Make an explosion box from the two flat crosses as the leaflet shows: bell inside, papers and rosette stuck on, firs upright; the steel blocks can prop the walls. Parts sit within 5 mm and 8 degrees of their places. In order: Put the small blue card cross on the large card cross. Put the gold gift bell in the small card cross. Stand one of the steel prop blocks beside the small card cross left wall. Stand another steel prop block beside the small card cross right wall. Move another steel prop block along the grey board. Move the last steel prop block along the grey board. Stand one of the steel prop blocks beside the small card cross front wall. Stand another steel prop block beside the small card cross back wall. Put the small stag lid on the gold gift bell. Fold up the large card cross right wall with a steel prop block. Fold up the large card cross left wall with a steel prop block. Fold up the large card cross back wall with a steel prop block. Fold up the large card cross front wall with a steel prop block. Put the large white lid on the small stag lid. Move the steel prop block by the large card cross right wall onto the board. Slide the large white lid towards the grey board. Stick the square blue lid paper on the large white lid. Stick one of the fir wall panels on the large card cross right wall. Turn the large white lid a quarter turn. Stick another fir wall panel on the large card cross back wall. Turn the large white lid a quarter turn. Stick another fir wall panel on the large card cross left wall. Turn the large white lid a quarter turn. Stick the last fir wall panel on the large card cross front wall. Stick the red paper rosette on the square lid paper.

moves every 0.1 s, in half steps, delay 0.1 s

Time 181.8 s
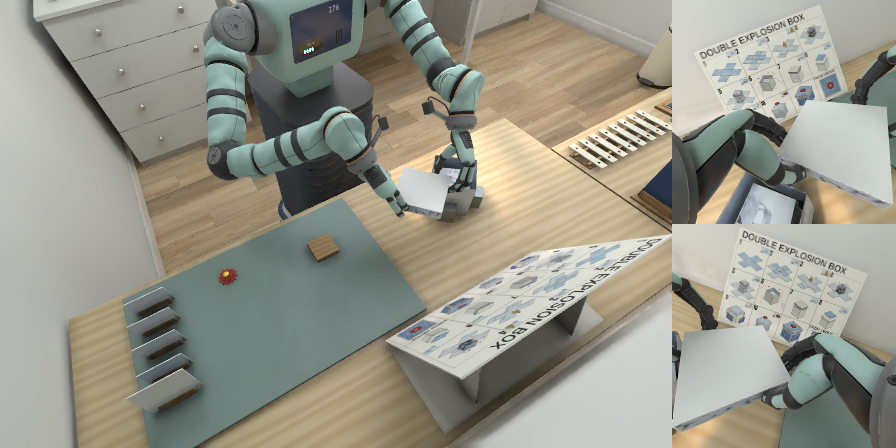C553 R523647375541589519534504406040t513513605i517566605m503566605e427633400 L551647388459589481450496586040t512487604i518435605m503434605e566640484

B499501501
B499503501
Rt505504499i501497500 B499504502
B499505504
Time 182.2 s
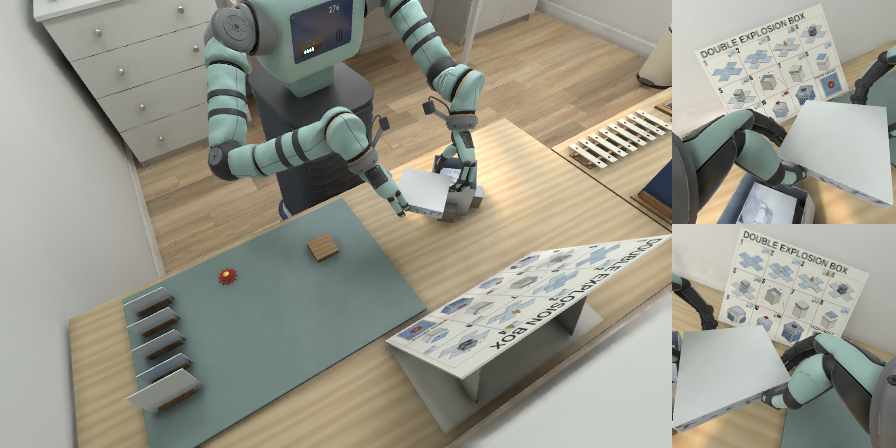C553 R523647376541589519534504406040t512513605i517566605m503566605e427633400 L551647389459589481450496586040t512487604i518435605m503434605e566640485

B498506505
B498508505
Ri500496500 B498509505
B497509506
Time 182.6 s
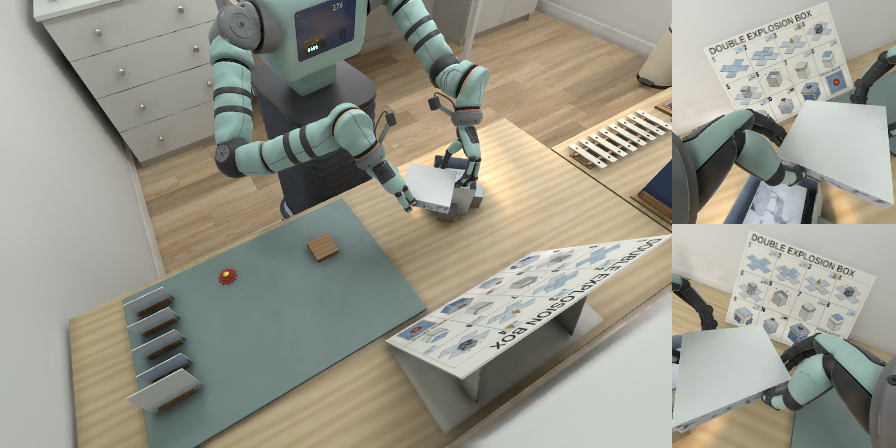C553 R528647379541589520536504407040t513513604i518566606m503566605e431633402 L555648392460589480448496585040t513487604i518435605m503434605e568640488

Rt504504500 Li501504500 B497509506
B497510506
B497510507
Ri500496499 B497509506
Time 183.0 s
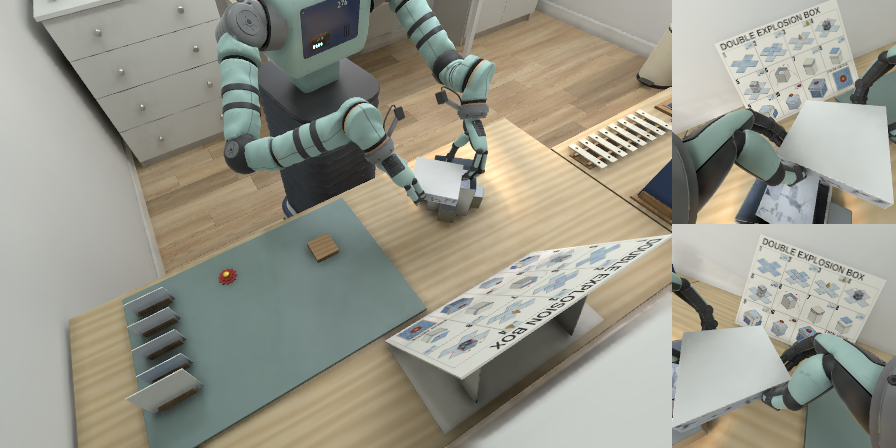C553 R533647384541589520537504407040t513513604i518566606m503566605e436633404 L560648398460589479447496585041t513487604i518434605m503434605e572640493

B498509506
Rt504504500 B498508505
Lt504497500 B498507505
B498506504
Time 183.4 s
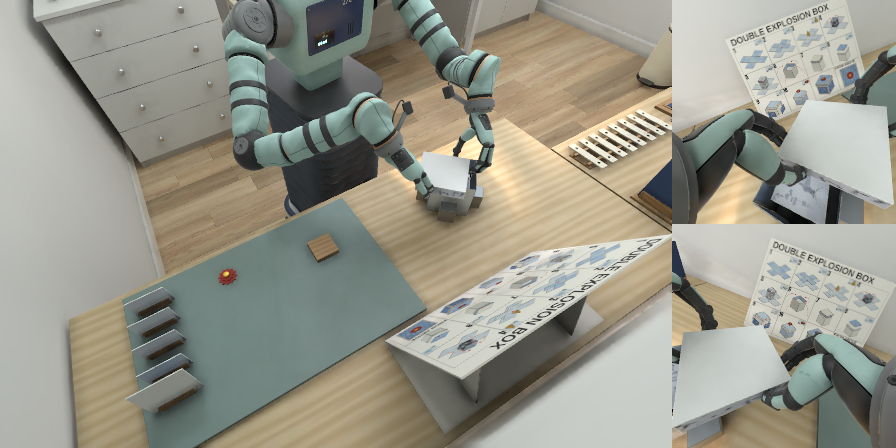C553 R538647388540589521539504408040t513513604i518565605m503566605e440633407 L565648402460589479445496584041t513487604i518434605m503434605e575640498

B498505503
hold
Rt504505501i500497500 B500501501
B500501501
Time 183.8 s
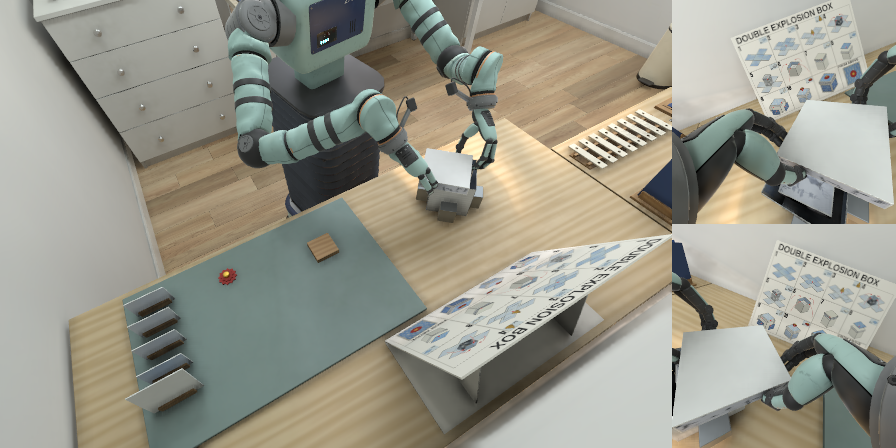C553 R540647390540589521540504408040t513513604i518565605m503566605e442633408 L567647405460589478445496583041t513487604i518434605m503434605e576640501

B499503502
B499505503
Lt503496500 B498506504
Li500504499 B498508505
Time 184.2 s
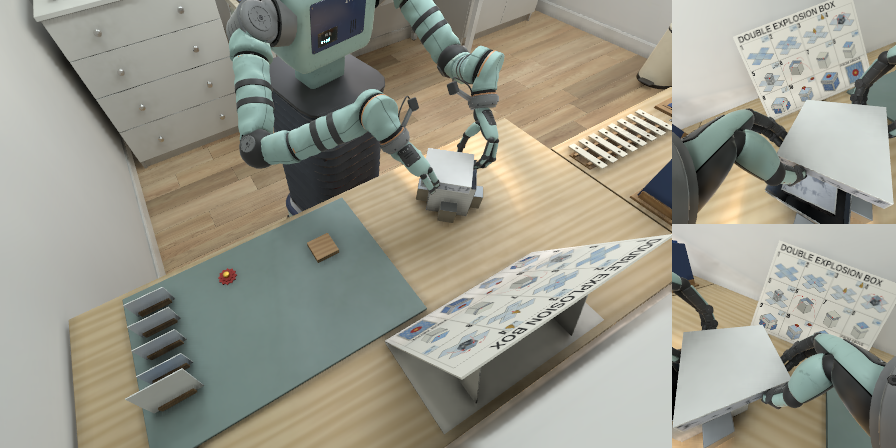C553 R542647391540589522541504409040t512513605i518566605m503566605e444633409 L569648406461589478444496583041t513487604i518434605m503434605e577640502

Rt505504499 B498509506
B497508506
B497508505
Li500504500 B498507504
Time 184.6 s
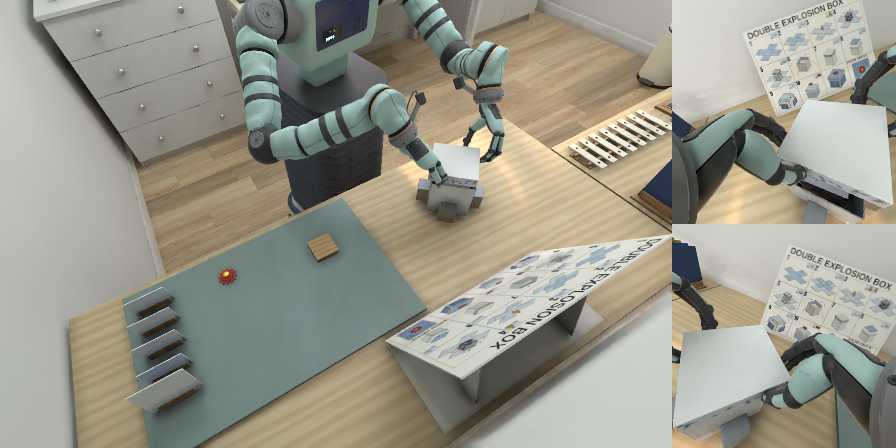C553 R546647396539589522542504409040t512513605i518566605m503566605e448633412 L573648411461589477443496582040t513487605i518434605m503434605e579640507

Lt503497500 B499504503
hold
Ri500496500
hold
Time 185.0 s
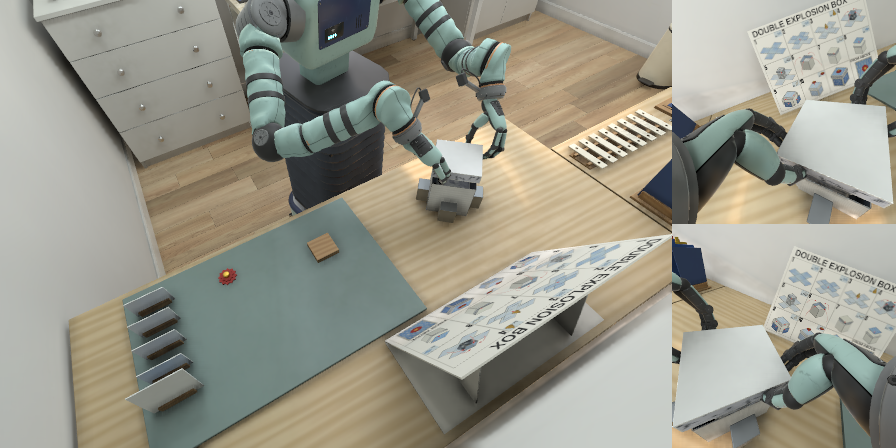C553 R548647398539589523543504410040t513513605i518566605m503566605e450633413 L575648413461589477442496581040t513487605i517434605m503434605e581640510

Rt505503499
hold
Ri500495499
hold
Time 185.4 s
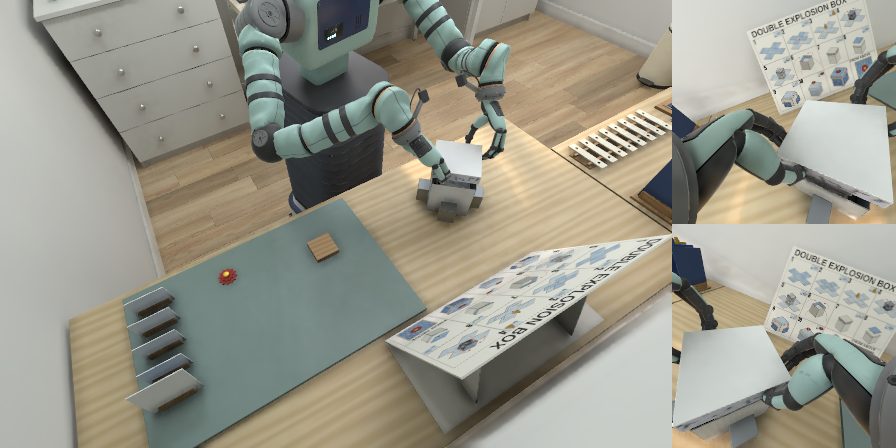C553 R548647397539589523543504410040t513513604i518566606m503566605e450633413 L575648413461589477442496581040t513487605i517434605m503434605e581640510

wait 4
Rt505504501i501497500 Li501505500
hold
R501498506499500498500 L497498503496500499500t503497500
R501504513489498493500 L495504511489500493500
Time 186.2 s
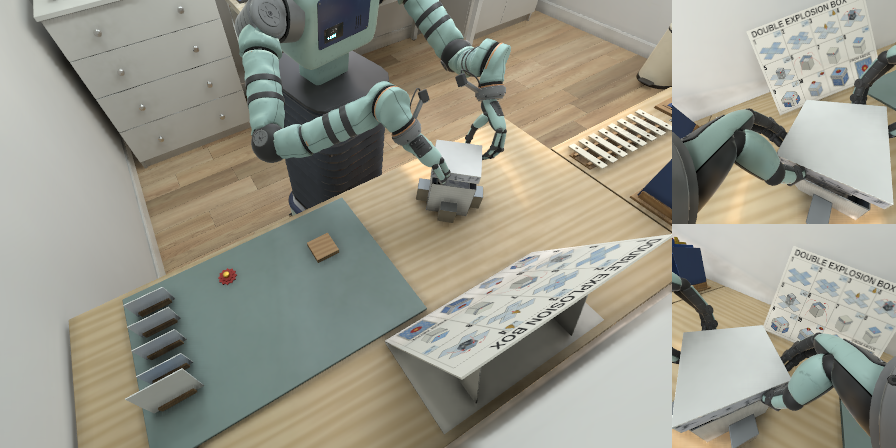C553 R548647397539589523543504410041t513512605i518565605m503566605e450633413 L575648413461589477442496581040t513487605i518434605m503434605e581640509

R500510516484498490500 L492510517484498490500
R500514518486498491500t505505500i500497500 L492512515485498492500
R501516515489500493500 L493514511489500495500
R502518509495500497500 L495518505
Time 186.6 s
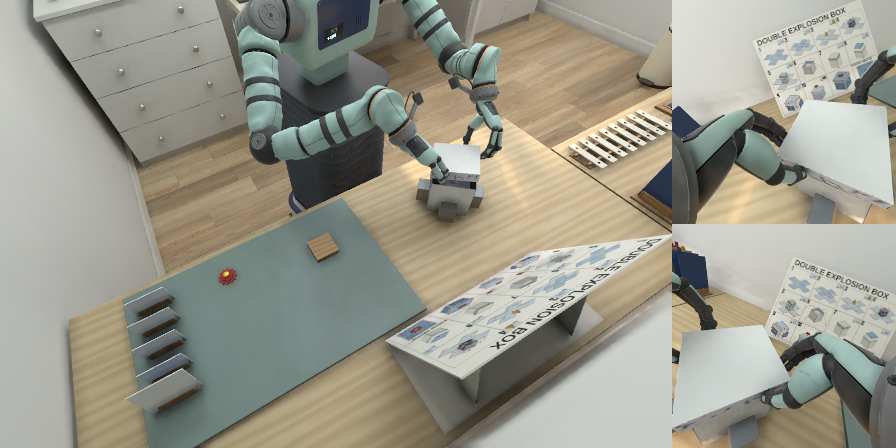C553 R548650399544589515544494410040t513513605i518565605m503566605e447637415 L574650415466589469441506581040t513487605i518435606m503434605e580645515

R503516505 L498516501498500500500
R508508502t504504499 L500508498
R510500500 L505500497i500504499
R512496501i499496499 L507496497
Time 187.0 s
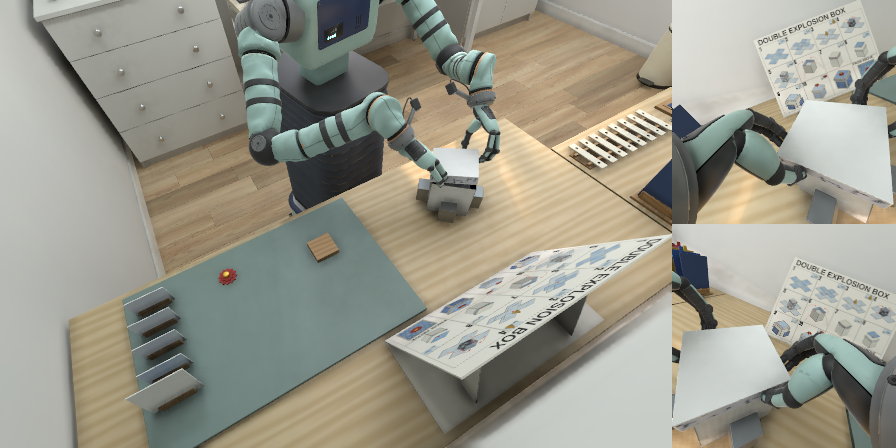C553 R548653399545588513544491411040t513513605i518566606m503566605e447639417 L575653415468588466441509580040t513487605i518434606m503434605e580647517

R512496501500500502500 L504500499499500504500t502496499
R510498502502500511500 L502508499501500513500
R506498501504500517500 L501512496504500517500
R500496498 L497506495
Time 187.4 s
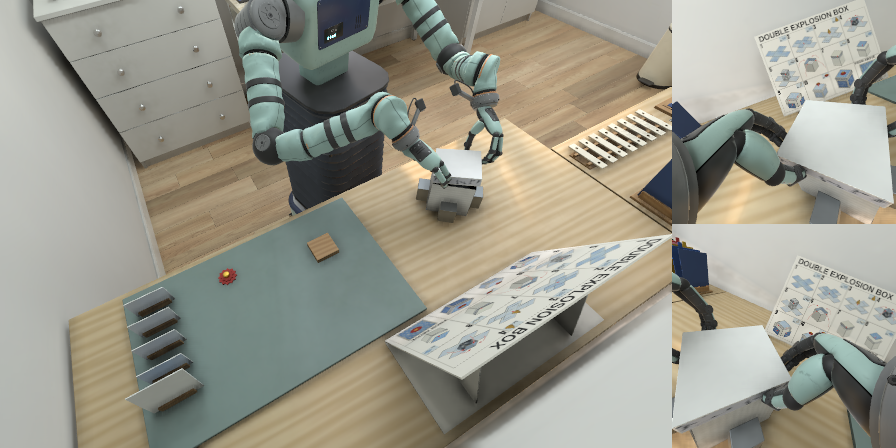C553 R550654399542590514544493411040t513513604i517565605m503566605e450638416 L576655415464587467441506580040t513487604i518434605m503434605e580647517

R497498497i501497500 L493498496499500504500
R495496497 L491496494t503497500i501504500
R497498497502500499500 L491496494502502500500
R499508496513500497500 L493496494513502497500
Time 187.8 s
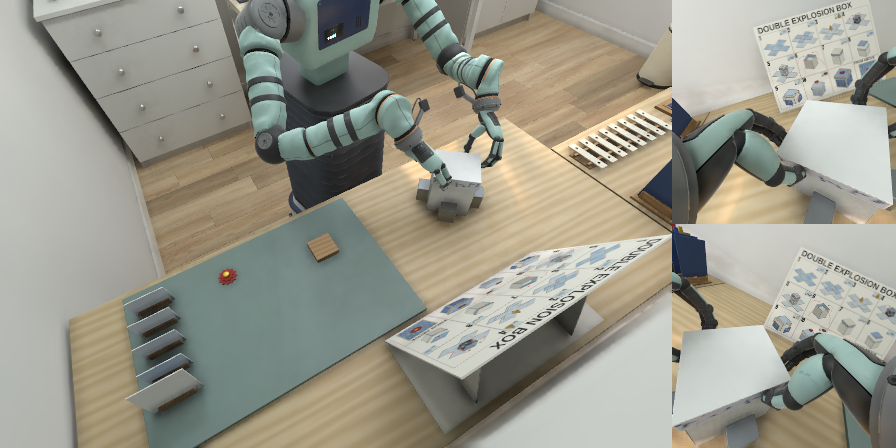C553 R550654398537592515545497411040t513513604i518565605m503566605e451637415 L576656413460586468440502580040t512487604i518434605m503434605e579646516

R501514496517500496500 L495498495517500496500
R500516502511500496500t504505500 L496504499511500496500
R501516506 L497512505t503497501
R503514507 L497516505500500500500
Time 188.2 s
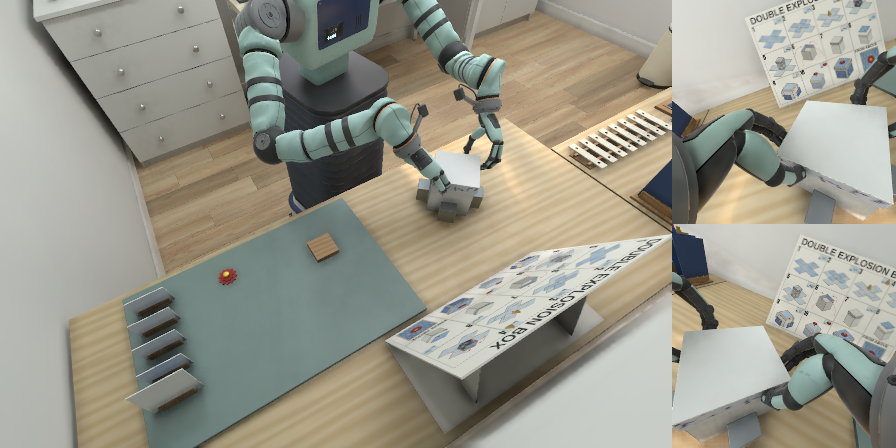C553 R549657397539589523545504411040t513513604i518565605m503566605e450637416 L576657413462589476441496580040t513487604i518434605m503434605e580643512

R503512507 L497512503
Ri500498500 L496506501i500505500
R501500504
hold
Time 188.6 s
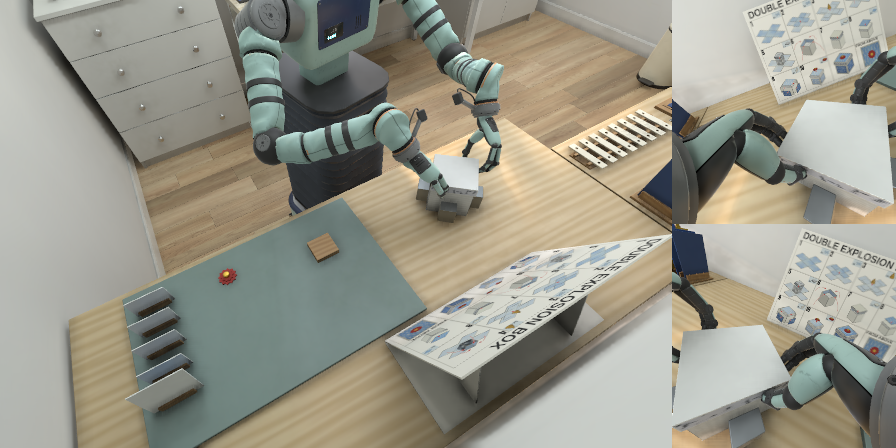C553 R549659397539589523545504411040t513513604i518565605m503566605e449639417 L576659413462589476441496580040t513487605i518434605m503434605e579645513

Rt503505500
Lt502497499
hold
R501498502 L498500501
R496498499 L503498505
R489496495 L510494509
R481488492 L519484515
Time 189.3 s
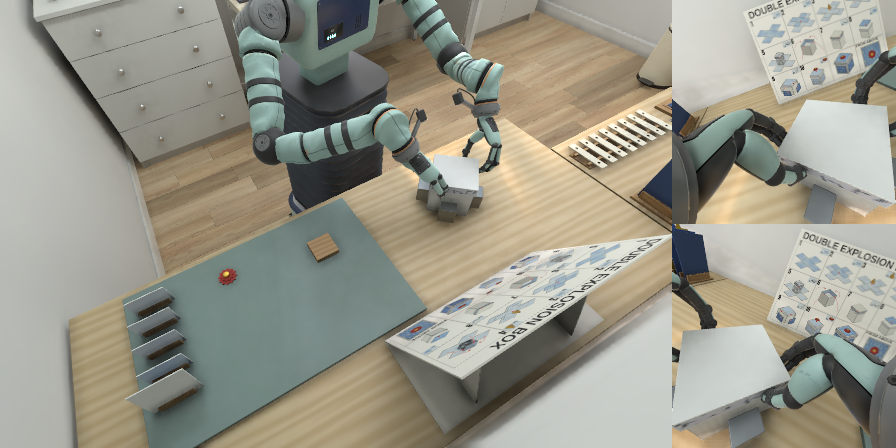C553 R549660397539589524545504411040t514513605i518565605m503566605e449639417 L576660414462589476441496580040t514487604i518434606m503434605e579645514

R478474489t501502500i500501500 L523470518t500499500
R478460489t498498500 L521450517t499502500i500497500
R485448494t497494500i500504500m500502500 L516436518500504498500t498502500i500496500
R510442511500494502500t497489500i500509500m500507500 L508436527503512495500
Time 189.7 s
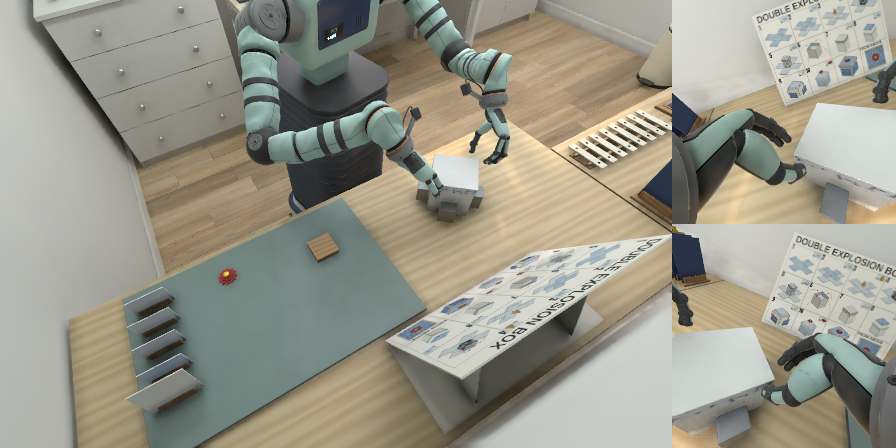C553 R545655395540589524545504411036t516517605i518564605m503566605e445636415 L581654416462589476441496580036t514485604i518438605m503434605e583643515

R533446524498484501500t498490500m500508500 L504444534507524489500
R546466533496468501500 L504464534508538483500
R553482537494454501500 L504480534509548478500
R564488544494448501500 L502486537508550475500
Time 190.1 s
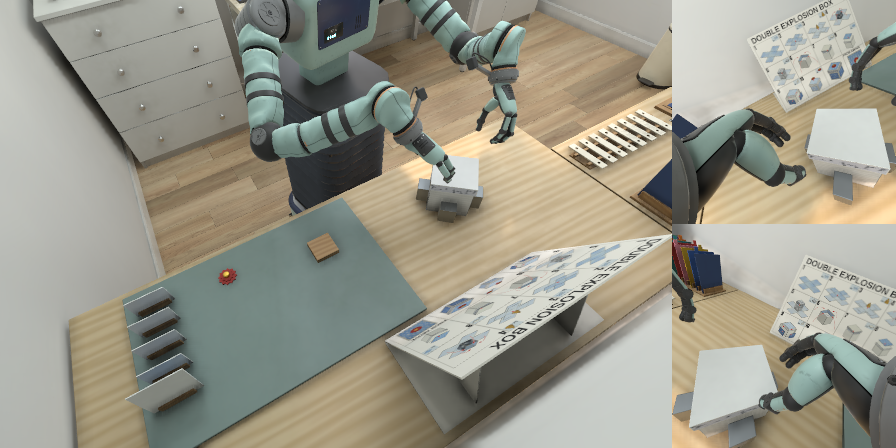C553 R550645399535590527556503417054t513507605i518573605m503573606e451631412 L582643423466593486455497589039t513486604i518435605m503434605e589637515

R571490549492448500500 L501486541506550475500
R572490552492448498500 L502488544504552474500
R572488552493450496500 L502490546500552475500
R567490548495454497500 L500490543497548477500
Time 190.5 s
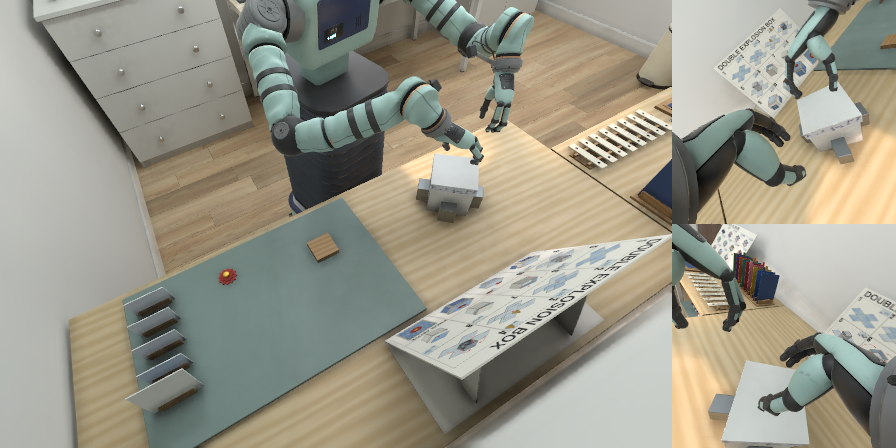C553 R565644408522591534584500445055t512506605i518573605m503574605e465628412 L584641432483599500492499600039t513486604i518435605m503434605e594633519

R555492539494462499500 L501490539499540479500e508502518
R537494527497474497500 L500494527499528485500
R519496517499484498500 L498496516498516491500
R506496508 L496496507499508498500
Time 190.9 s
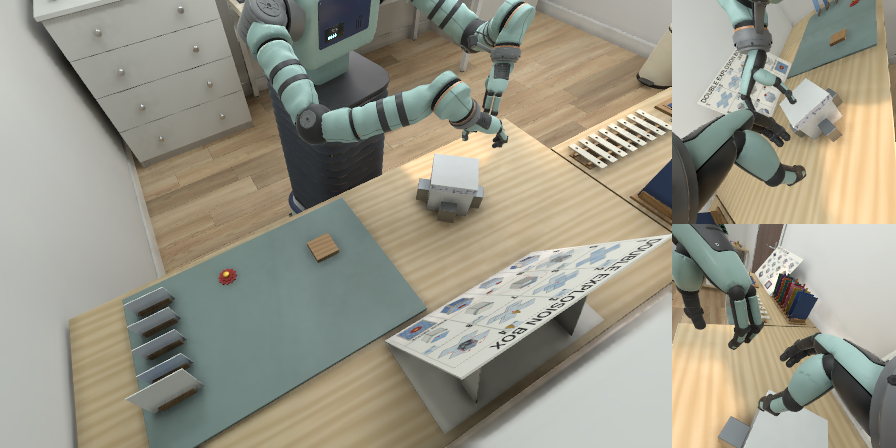C553 R577643417513593535596497472055t512506605i518573605m503574605e479624416 L585640440499600500522500598039t513486604i518435605m503434605e596633524

hold
hold
hold
hold
B501498500
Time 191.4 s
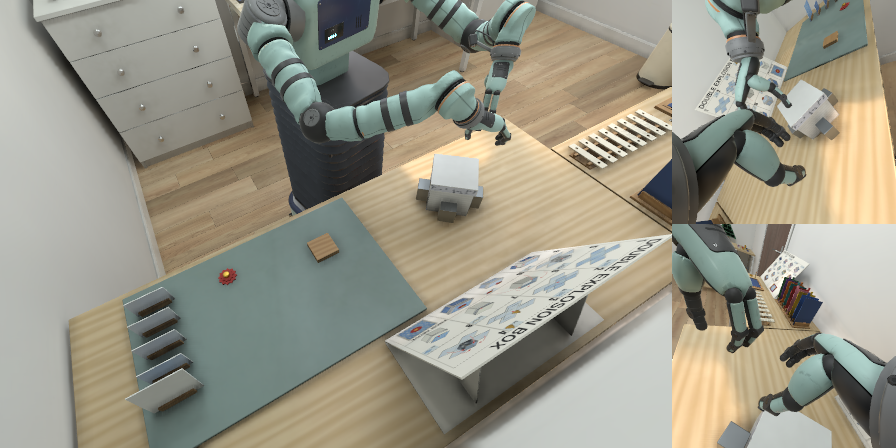C553 R579642417513593536597497474055t512506605i518573605m503574605e480623417 L585640440500600500525500597039t513486604i518435605m503434605e597634525

B503490500
B508477500
B513463500
B516453500
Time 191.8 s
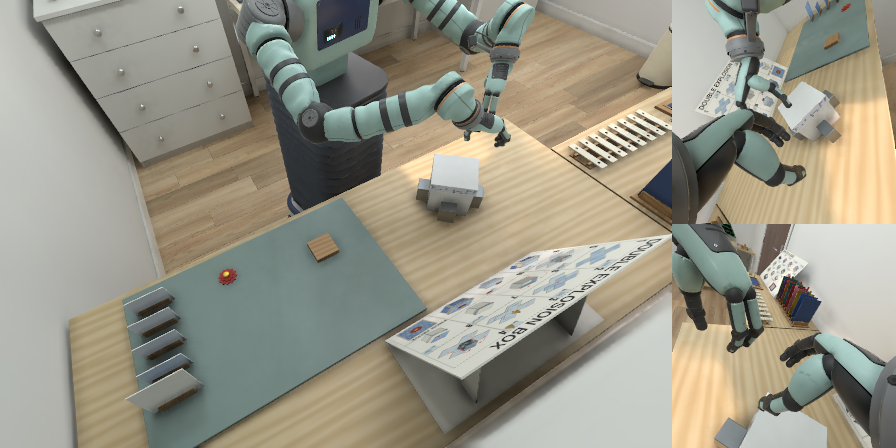C553 R577642415512593535597497474055t512506605i518573605m503574605e477624412 L583639438499600499525501597039t513486604i518435605m503434605e594634520

B518448500
B518448500
B516454500
B513463500
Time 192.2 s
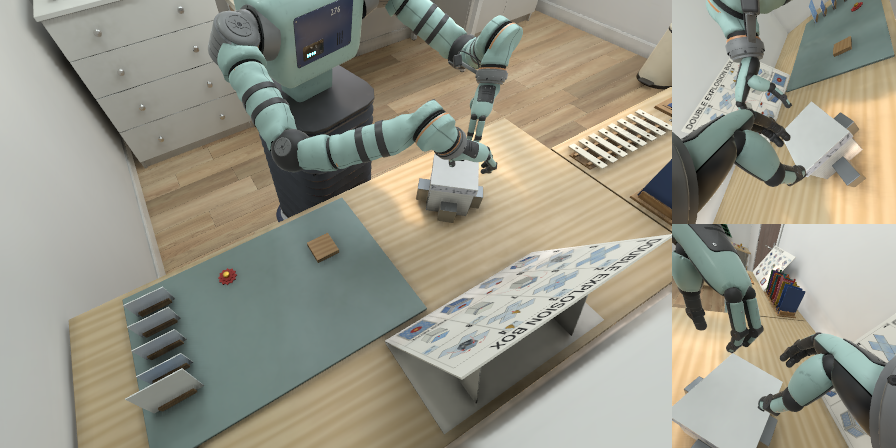C553 R563643392513592536597496474055t512506605i518573605m503574605e465624393 L569640415500600500525500597039t513486604i518435605m503434605e582634500

B509475499
B504489499
hold
hold
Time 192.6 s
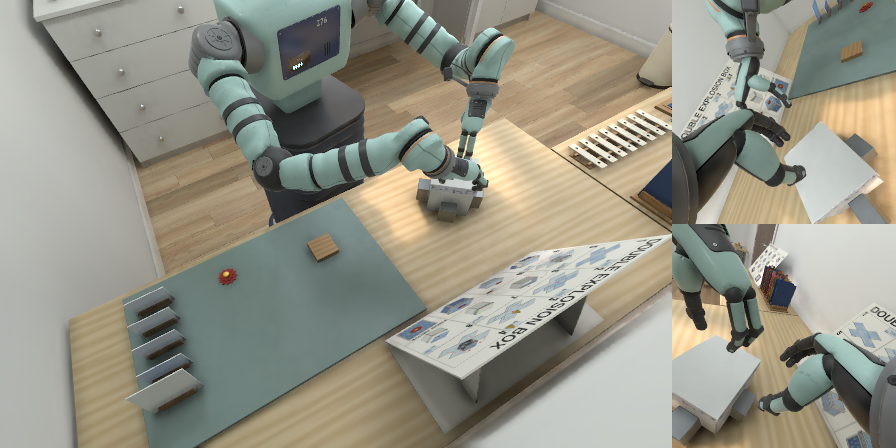C553 R556643382513592536597496474055t512506605i518573605m503574605e459623382 L563640405500600500525500597039t513486604i518435605m503434605e575634491

hold
hold
hold
hold
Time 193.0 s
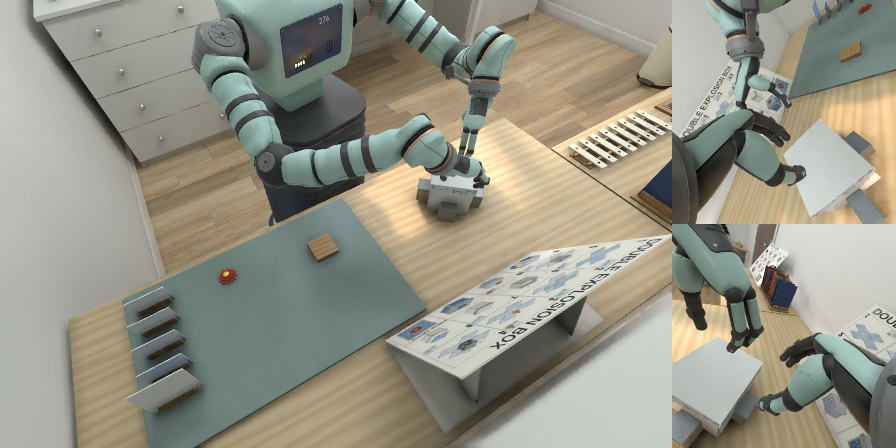C553 R557642384513593535597497474055t512506605i518573605m503574605e459623383 L564640407500600499525501597039t513486604i518435605m503434605e575634490

hold
hold
hold
R496514501
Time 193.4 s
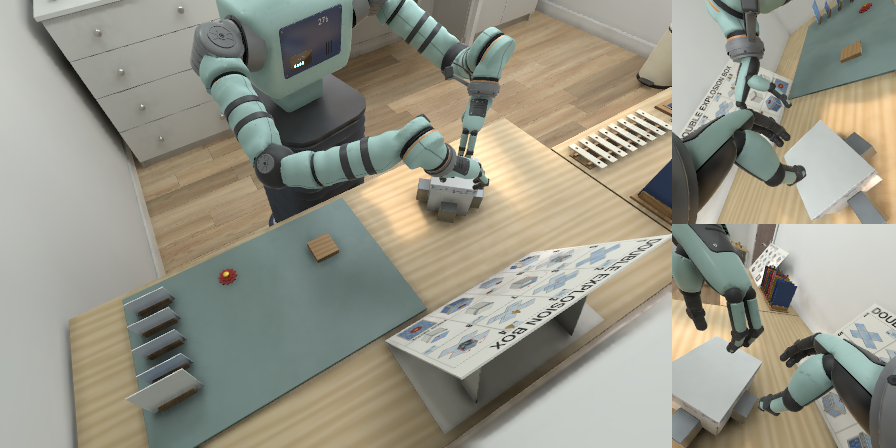C553 R557642383513593535597497474055t512506605i518573605m503574605e459623382 L563640406500600500525500597039t513486604i518435605m503434605e575634490

R494534499
R494554499
R494566499
R494556501
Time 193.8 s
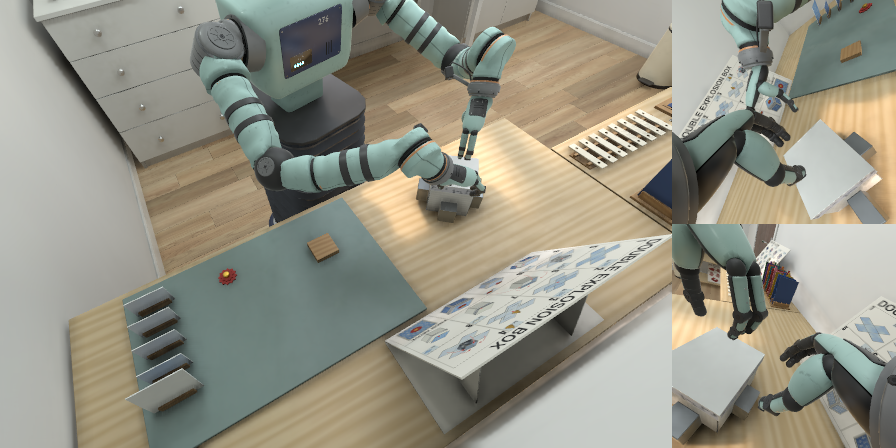C553 R557650383513593536597497474055t512506605i518573605m503574605e457627384 L563640406500600500525500597039t513486604i518435605m503434605e575634490

R494534501
R496514501
hold
R498498501
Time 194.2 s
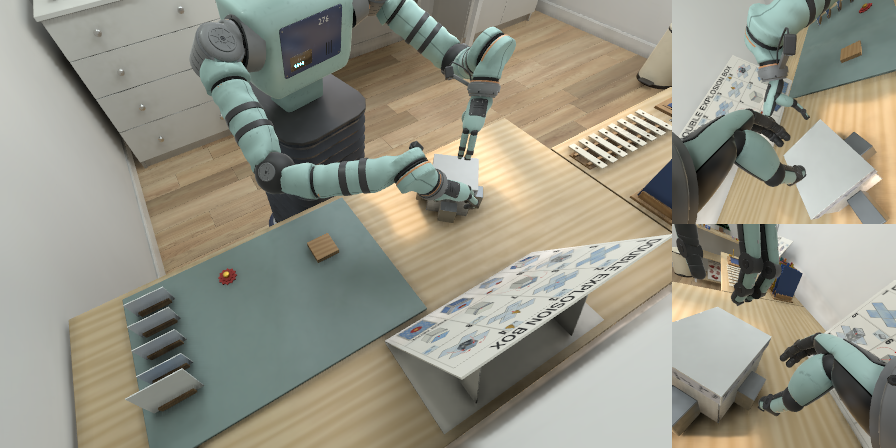C553 R556659383513593536597497474055t512506605i518573605m503574605e456632386 L563640406500600500525500597039t513486604i518435605m503434605e575634490

hold
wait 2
R501512506
R501530513
R504544519
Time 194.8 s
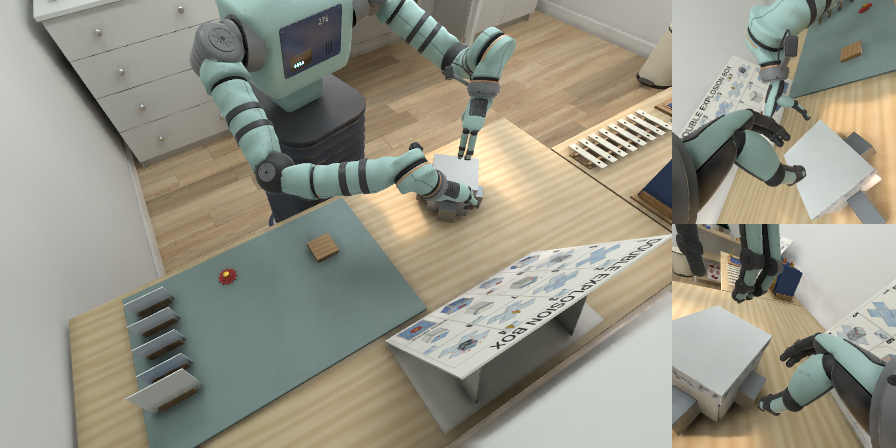C553 R556661383513593535597497474055t512506605i518573605m503574605e456632386 L563640406500600500525500597039t513486604i518435605m503434605e575634490

R505552524500498500500
R503550521
R502538517
R501526513
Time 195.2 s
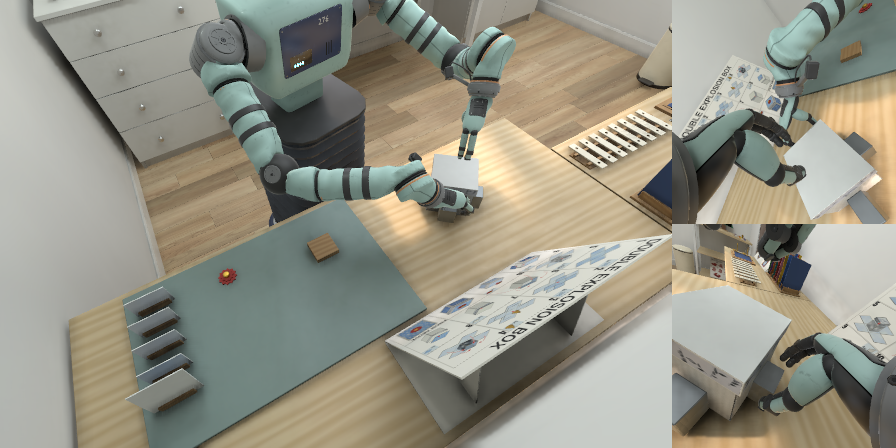C553 R558672387512593536597497475055t512506605i518573605m503574605e457637391 L563640406500600500525500597039t513486604i518435605m503434605e575634490

R500518510
R499508506
hold
hold
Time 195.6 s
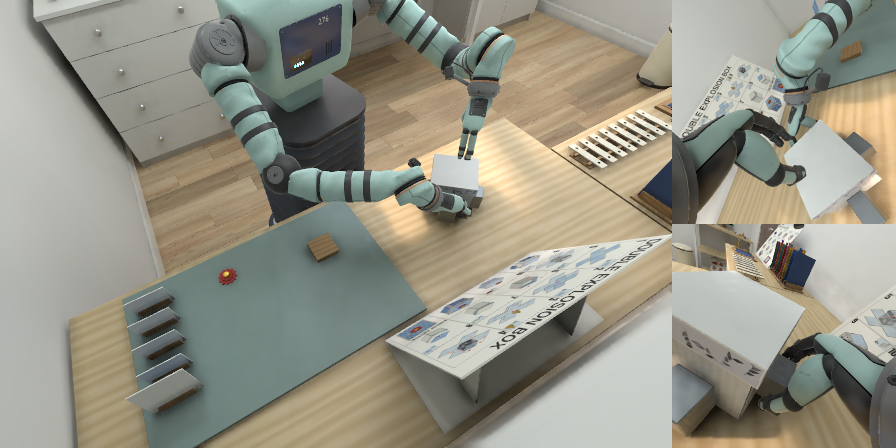C553 R558677389512593536597497475055t512506605i518573605m503574605e458639392 L563640406500600500525500597039t513486604i518435605m503434605e575634490

Rt500503500i500497500m500497500
Rt500508500i500491500m500492500
Rt500512500i500488500m500488500
Rt500511500i500488500m500488500
Rt500502500i500499500m500499500
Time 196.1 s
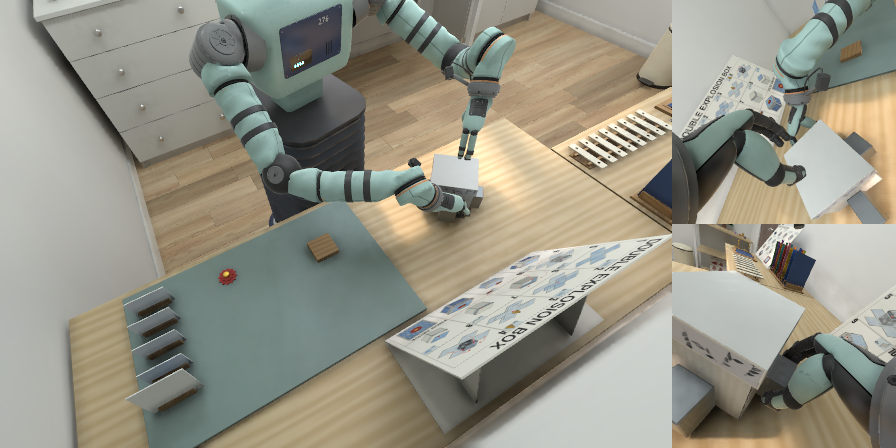C553 R558677389512593536597497475039t512514605i518565605m503565606e458639392 L563640406500600500525500597039t513486604i518435605m503434605e575634490

Rt501508499i500494499m500499499
Rt502519495i499488497m500496497
Rt502525493i499484496m500492497
Rt502523493
Rt502525492i500480495m500489498
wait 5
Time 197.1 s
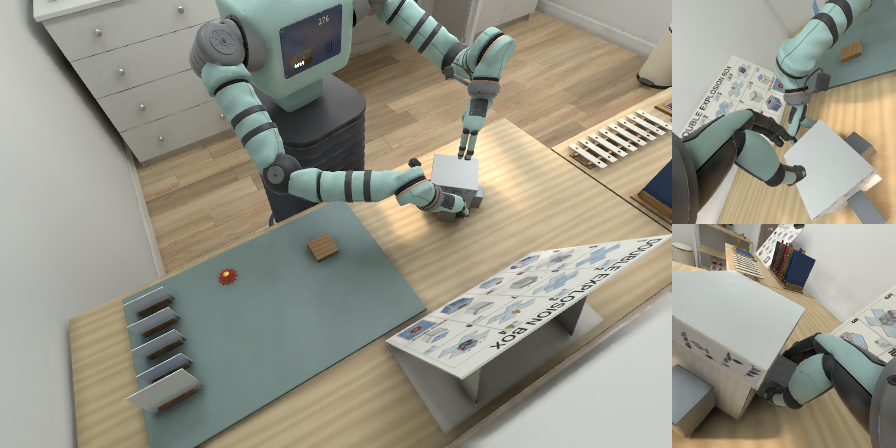C553 R558677389512593536597497475034t513516604i518563605m503563605e458639393 L564640406500600500525500597039t513486604i518435605m503434605e575634490

hold
R496496501
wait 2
R494486492
R490472483
R485450468
R478436454500502500500
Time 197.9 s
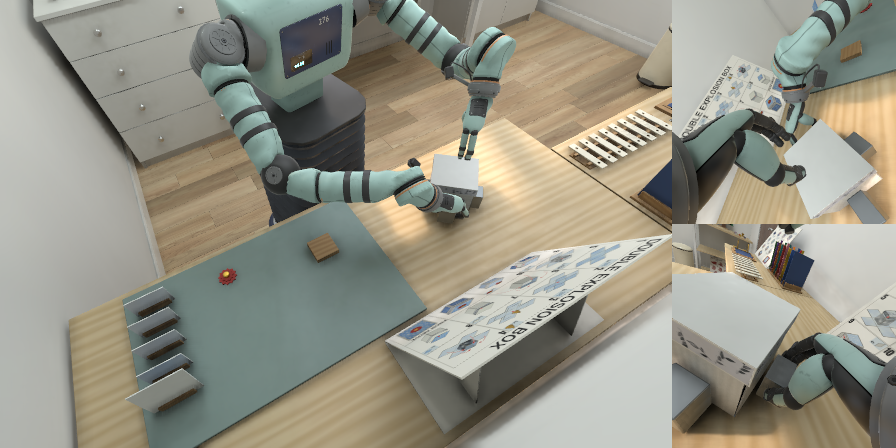C553 R557675387512593536597497475034t512516604i518562605m503563605e457638391 L564640406500600500525500597039t513486604i518435605m503434605e575634490

R462450442500508500500
R449472437500514500500
R438486430500518500500
R431492426500518500500
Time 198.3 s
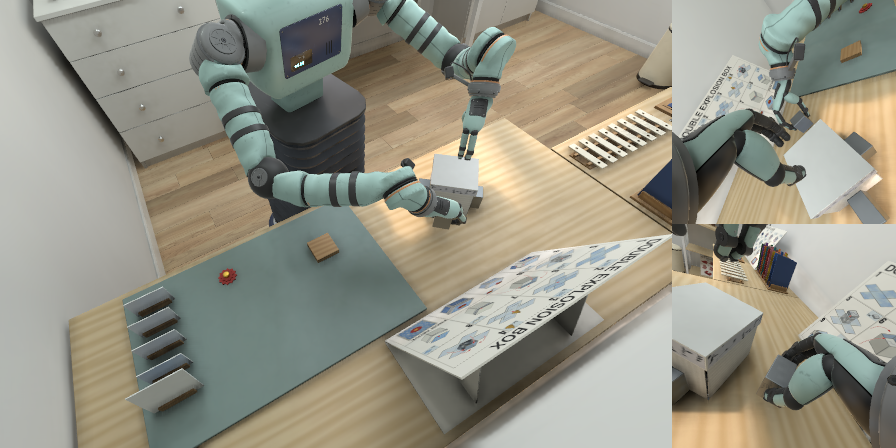C553 R550665375514593535595497469034t512516604i518562605m503563605e450635385 L564640406500600500525500597039t513486604i518435605m503434605e575634490

R429494426500518500500
R429496426500518500500
R429496426500518500500
R431496425498520500500
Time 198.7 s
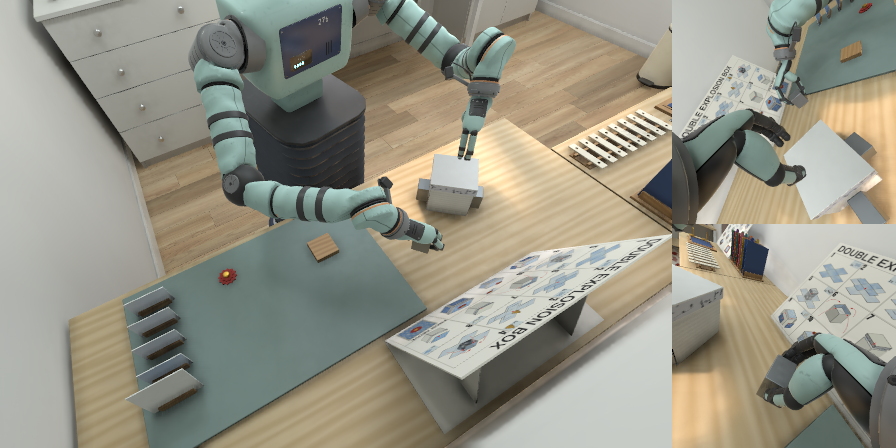C553 R535665358519593533590497456034t512516604i518562605m503563605e437635381 L563640406500600500525500597039t513486604i518435605m503434605e575634490

R431496425498520500500
R431496426500518500500t504527492i499482495
R431494426500518500500
R432496431500518502500
